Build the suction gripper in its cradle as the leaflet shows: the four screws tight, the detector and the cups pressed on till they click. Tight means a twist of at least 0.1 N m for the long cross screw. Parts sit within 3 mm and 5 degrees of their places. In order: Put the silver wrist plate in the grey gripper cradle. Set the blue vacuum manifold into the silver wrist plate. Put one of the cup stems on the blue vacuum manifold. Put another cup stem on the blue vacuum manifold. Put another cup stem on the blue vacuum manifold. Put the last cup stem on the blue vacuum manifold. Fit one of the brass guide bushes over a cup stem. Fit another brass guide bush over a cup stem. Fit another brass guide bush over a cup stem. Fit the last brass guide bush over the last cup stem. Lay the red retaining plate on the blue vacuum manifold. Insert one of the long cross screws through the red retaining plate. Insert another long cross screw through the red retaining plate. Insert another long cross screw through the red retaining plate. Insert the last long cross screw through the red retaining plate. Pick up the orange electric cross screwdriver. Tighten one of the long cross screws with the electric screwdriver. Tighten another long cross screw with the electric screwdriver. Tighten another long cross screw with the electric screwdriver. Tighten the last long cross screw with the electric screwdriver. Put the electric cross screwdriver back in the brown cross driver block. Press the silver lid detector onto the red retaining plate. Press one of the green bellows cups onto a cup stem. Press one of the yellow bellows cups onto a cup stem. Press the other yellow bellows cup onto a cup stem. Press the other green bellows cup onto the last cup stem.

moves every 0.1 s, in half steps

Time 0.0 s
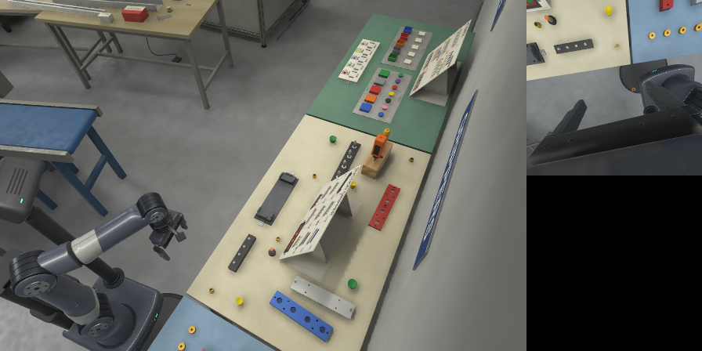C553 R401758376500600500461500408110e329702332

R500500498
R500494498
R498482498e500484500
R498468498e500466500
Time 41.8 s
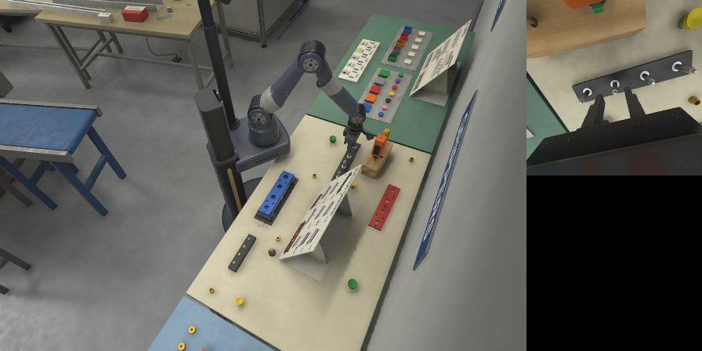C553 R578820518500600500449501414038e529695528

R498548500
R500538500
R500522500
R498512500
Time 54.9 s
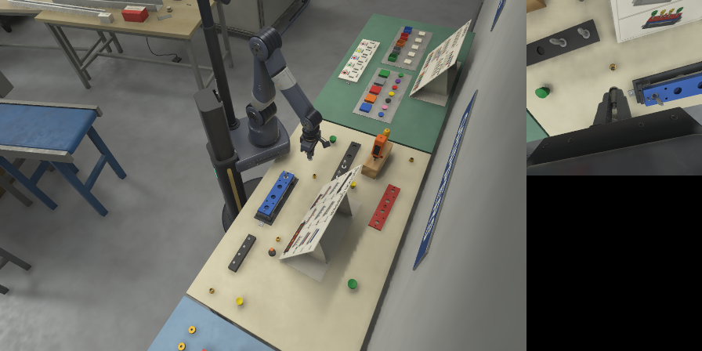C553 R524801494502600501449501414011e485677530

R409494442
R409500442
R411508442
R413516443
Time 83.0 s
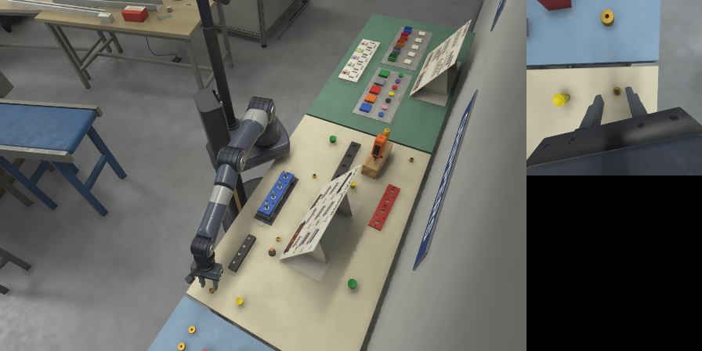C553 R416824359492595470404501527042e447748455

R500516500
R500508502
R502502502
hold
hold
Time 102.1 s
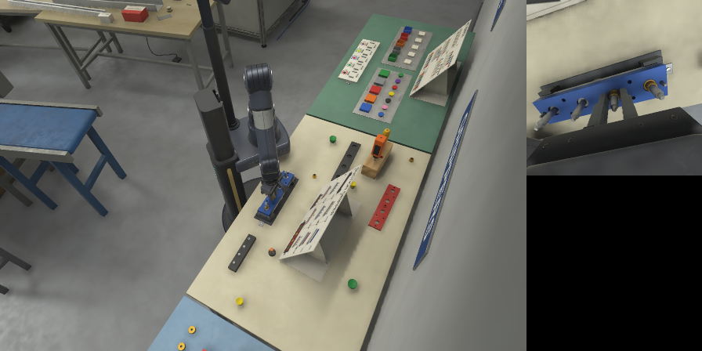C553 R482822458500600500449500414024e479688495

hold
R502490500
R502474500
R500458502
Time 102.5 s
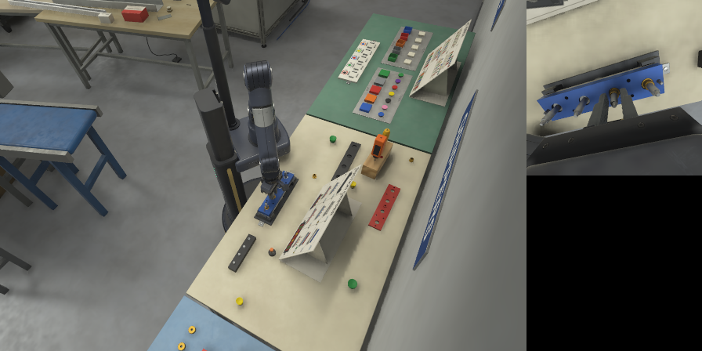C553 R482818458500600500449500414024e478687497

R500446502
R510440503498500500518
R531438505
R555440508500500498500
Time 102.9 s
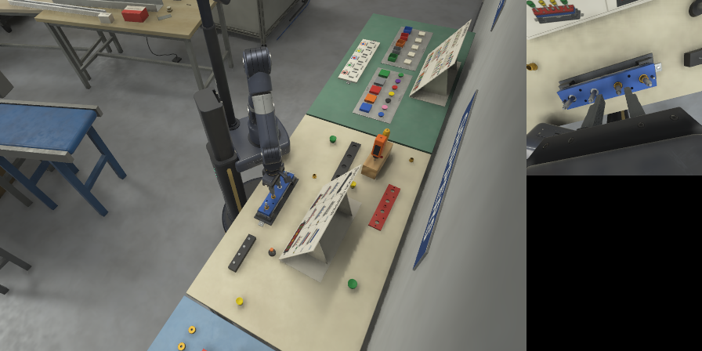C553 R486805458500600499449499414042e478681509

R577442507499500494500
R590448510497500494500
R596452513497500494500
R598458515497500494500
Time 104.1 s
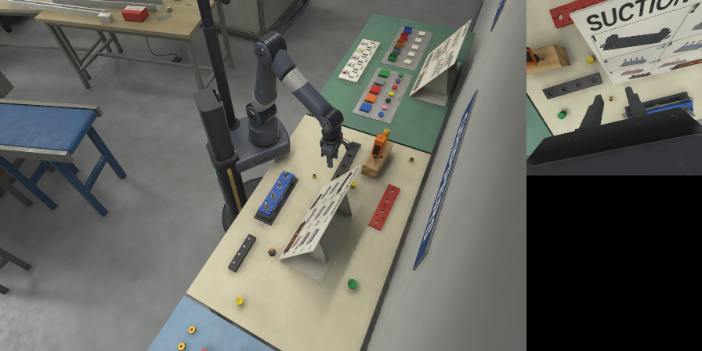C553 R549779469510599494449500414042e490679524

R603480518497500494500
R605482520
R605484520500498496500
R605488522498498496500
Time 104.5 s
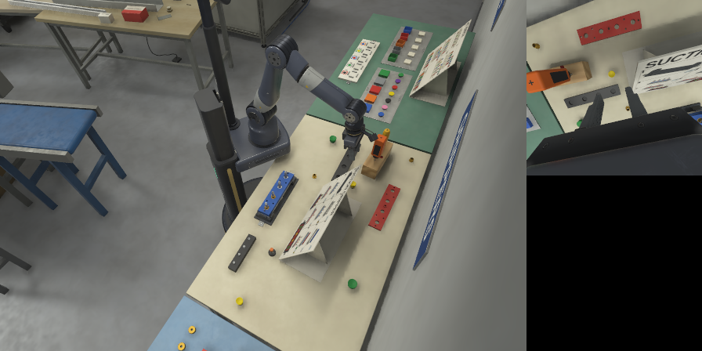C553 R572775473512599493449500414042e500681521

R605492522498500496500
R605498522500500496500
R603502522499500494500
R603506524
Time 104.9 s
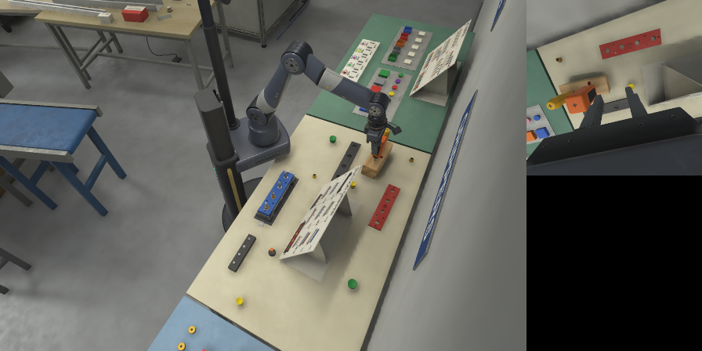C553 R592774478515599492449500414042e514687519

R602510527498500496500
R600516529498500496500
R598522531
R598528533500500496500
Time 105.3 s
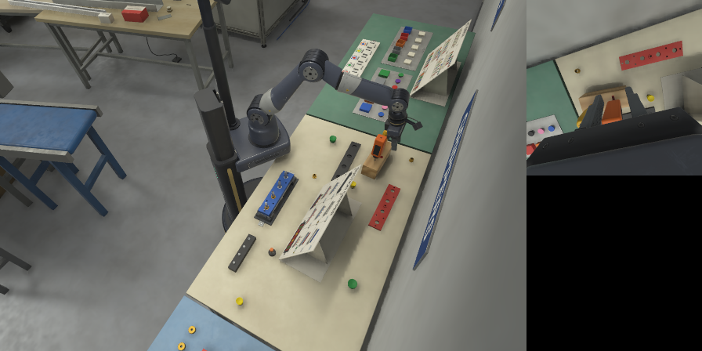C553 R614778484516598490449500414042e529697519

R595536536498500496500
R589542538498500496500
R583550541500500496500
R575556542500500496500
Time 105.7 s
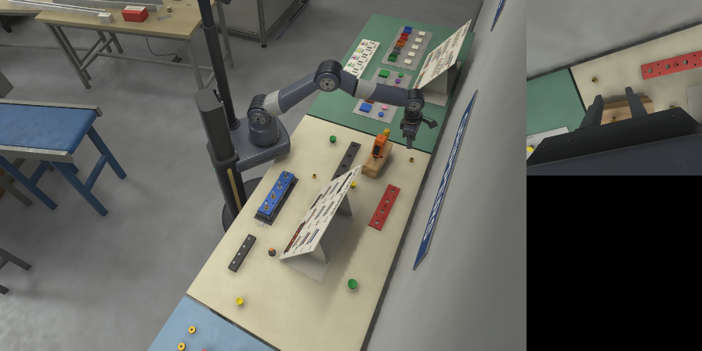C553 R636789493518598490449500414042e544712521

R567564545498500496500
R557574544
R547582543500498496500
R536586536
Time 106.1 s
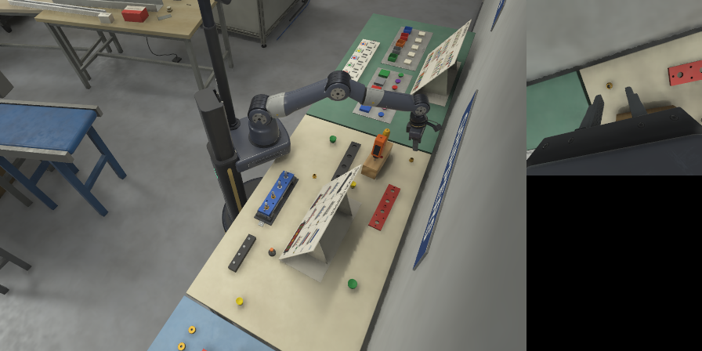C553 R647803502519598489449500414042e555728525

R523584528500500496500
R514578521
R506564513
R501548506500500498500
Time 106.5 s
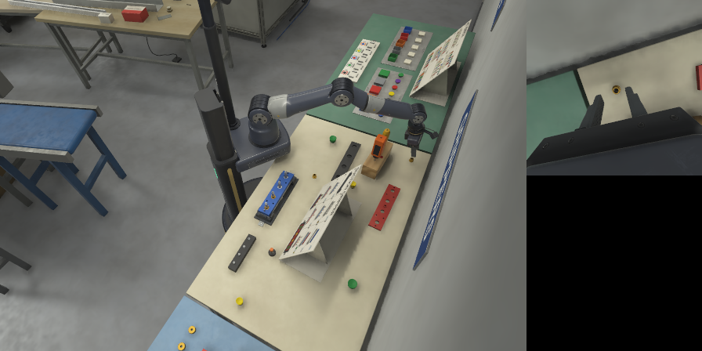C553 R651821507520597489449501414042e560738526

R500532502
R498522500
R498512500
R498504500
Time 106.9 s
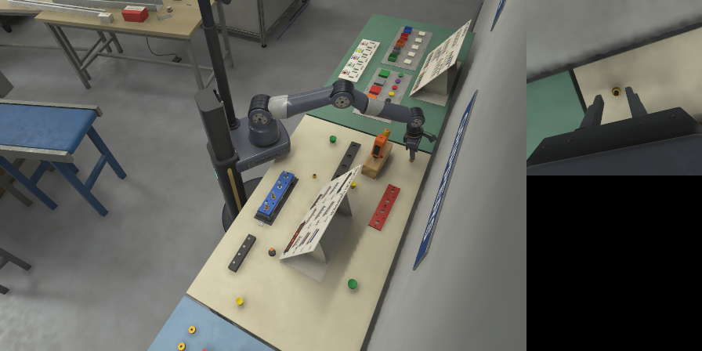C553 R651826507521597488449501414042e561740526

hold
hold
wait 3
R496496500
hold
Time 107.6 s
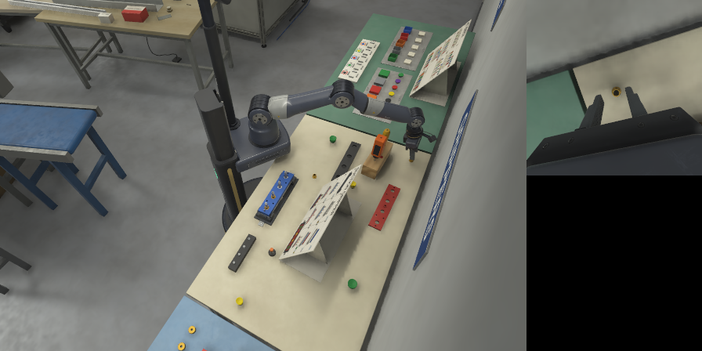C553 R651826507521597488449501414042e561740526

hold
R498498498
hold
R496500500
R496508500498500500500
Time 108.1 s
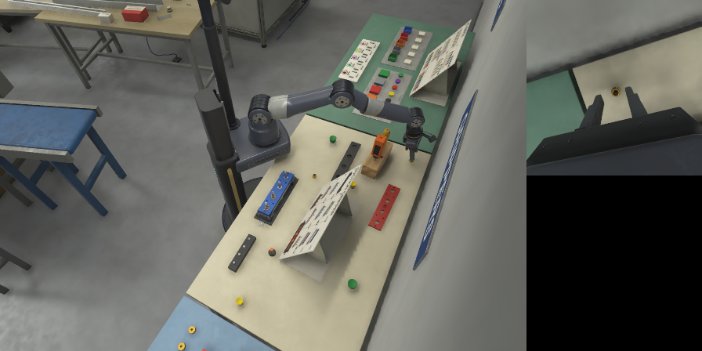C553 R651826507521597488449501414042e560740526

R496518498498500500488
R496528498
R496530500
R498524500
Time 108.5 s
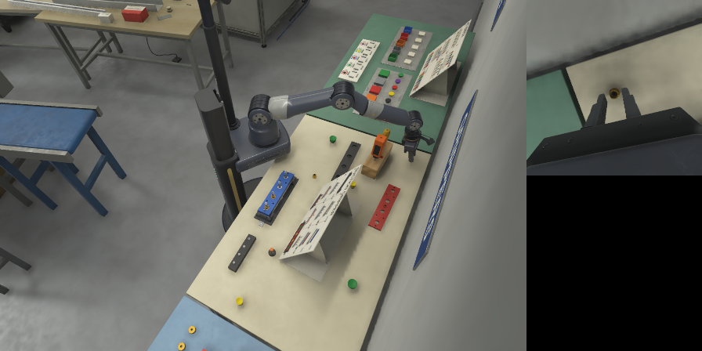C553 R651832506520597488449500414030e561743526

R500512500
hold
hold
R498498500500500500470
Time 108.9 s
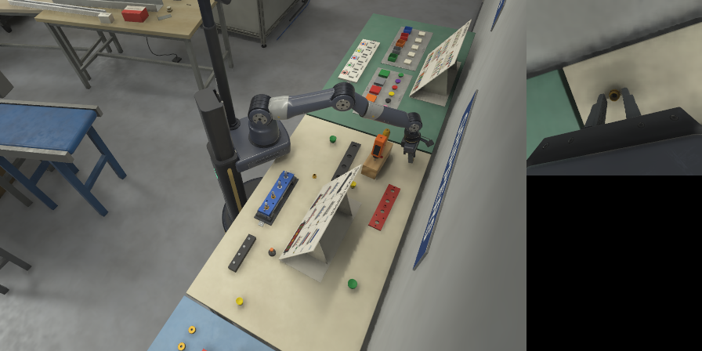C553 R651833506521597488449500414030e562744526

hold
hold
hold
hold
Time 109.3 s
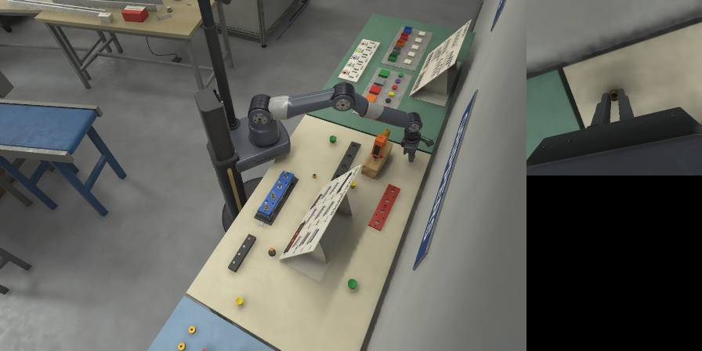C553 R651833506521597488449500414016e562744526

hold
R496482500
R496462500
R494432505500496498500
R489410509500494500500
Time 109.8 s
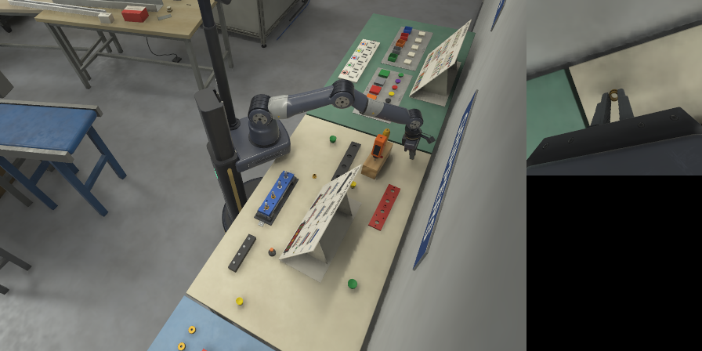C553 R650828507521597488449500414016e560739527

R478396515500494500500
R468396516500492500500
R456396517500490500500
R445402516500492502500
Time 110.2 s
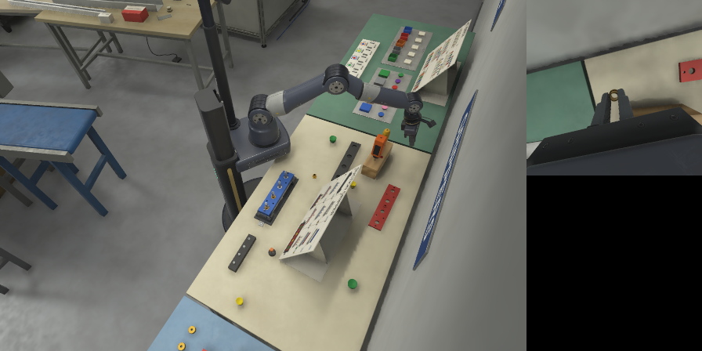C553 R644804510522597489455500411016e552720529

R435408513500492502500
R424414509500490502500
R416422502500488500500
R409432496500488500500
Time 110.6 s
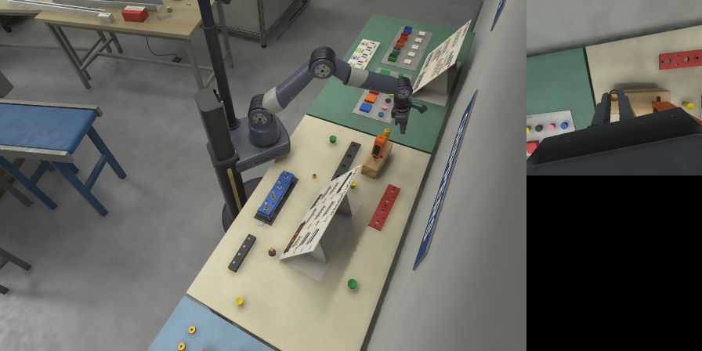C553 R629786512523597490462500407016e537701530

R402440491500488502500
R400448487500488502500
R398456485500488502500
R393464484500488502500
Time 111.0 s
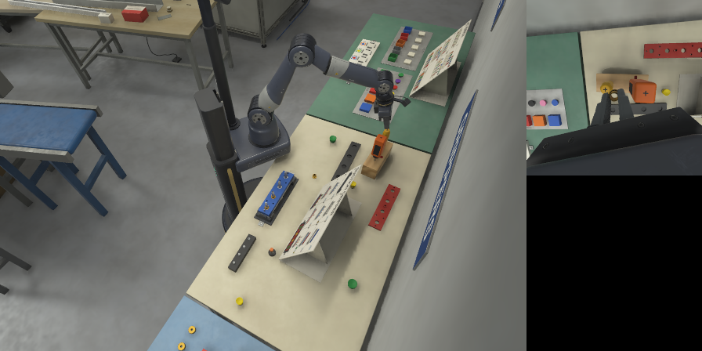C553 R610776510524597492470500405016e517687531

R391474482500488502500
R391480480500486500500
R389488482500486500500
R388496485500484502500
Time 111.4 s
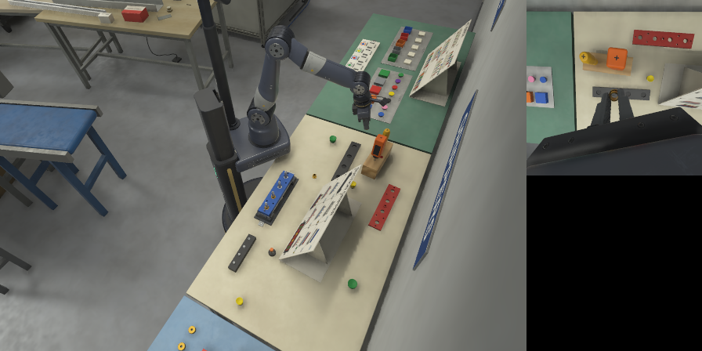C553 R584770506525597495481500402016e497679533

R390506486500484502500
R392514486500484502500
R392522486500482502500
R392526486500482502500
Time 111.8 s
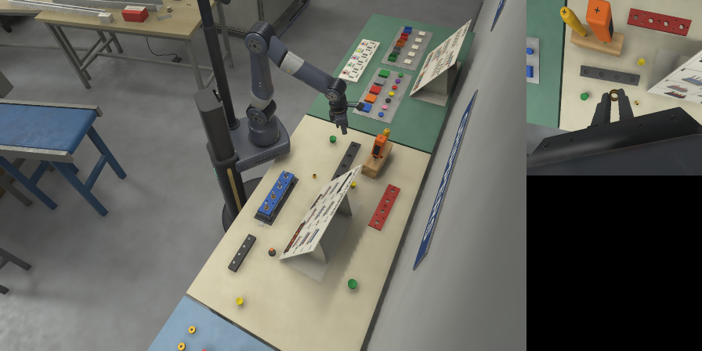C553 R560773503525597498494500400016e480676537

R393530484500480502500
R397534480500480502500
R399538477500478502500
R401540475498478500500
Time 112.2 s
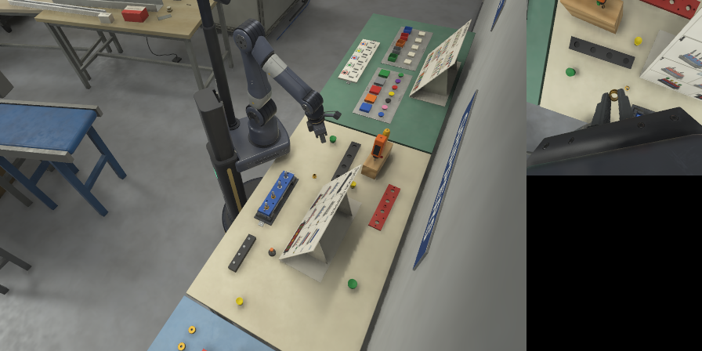C553 R538780499525597503509500400016e471676543

R400542471498476500500
R402542469498474502500
R403544465500472502500
R405546462500472502500
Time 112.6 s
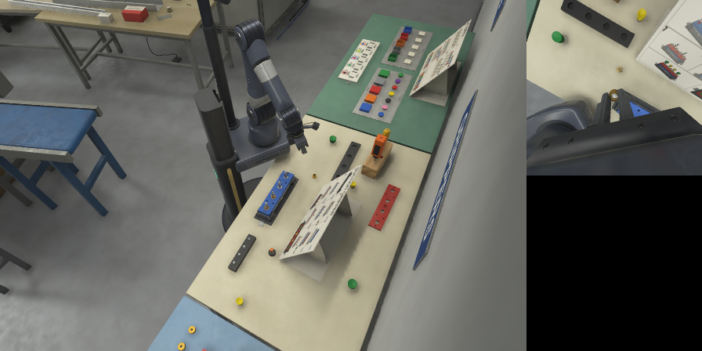C553 R516790493525597507528499404016e473676543

R411550464498472502500
R420552465498474502500
R441552473498480504500
R462550480498486504500
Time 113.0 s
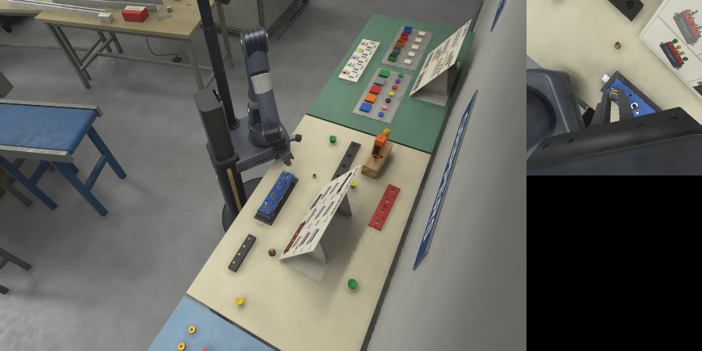C553 R500800486522597510545499411016e477676529

R481542488500490502500
R491532495
R498518498
R500510500
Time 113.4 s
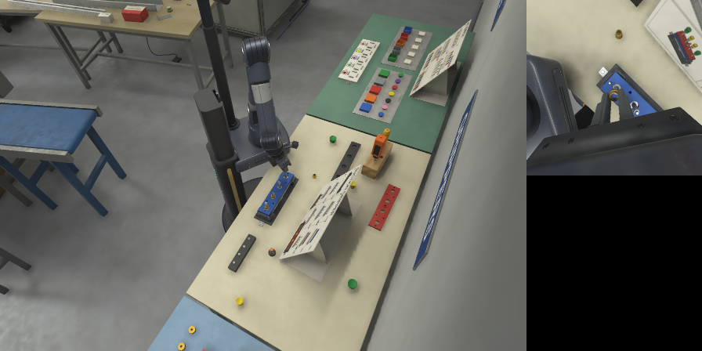C553 R497808484521597512549500413016e478678520

R502504500
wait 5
R502500500
hold
R502500500
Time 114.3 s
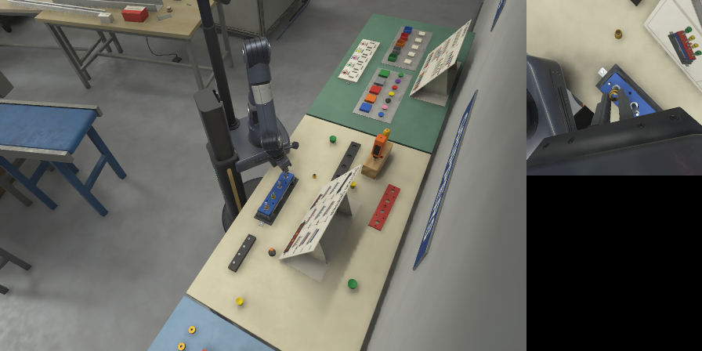C553 R497808484521597511549500413016e478678519

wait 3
R502502502
R502504502
R502508500
R500510500
